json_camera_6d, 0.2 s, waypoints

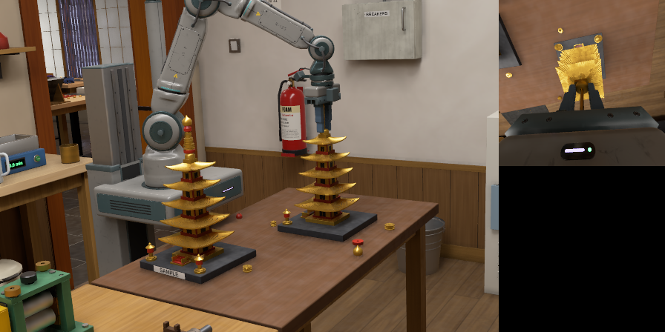R 213 -111 1934, 6 97 22, 67 -21 72, 24. Base. Camera 631, -6 -97 -22
{"arm": {"position": [0.213, -0.111, 1.934], "rotation": [-0.743, -0.103, 0.661, 0.666, -0.205, 0.717], "gripper": 0.024}, "base": [0.000, 0.000, 0.000]}

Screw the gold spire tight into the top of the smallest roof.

{"arm": {"position": [0.214, -0.111, 1.932], "rotation": [-0.327, -0.182, 0.927, 0.943, -0.131, 0.307], "gripper": 0.000}, "base": [0.000, 0.000, -0.001]}
